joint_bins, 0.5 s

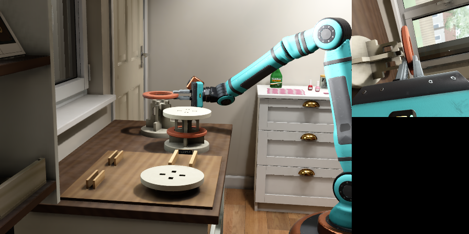R joints 13 9 117 -60 -55 135, 843 -20 175, 85 53 0, 0 0 100, 14. Camera -46 1871 515, 42 -89 -21, -90 -43 1

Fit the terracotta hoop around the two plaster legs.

128 129 128 129 128 127 0
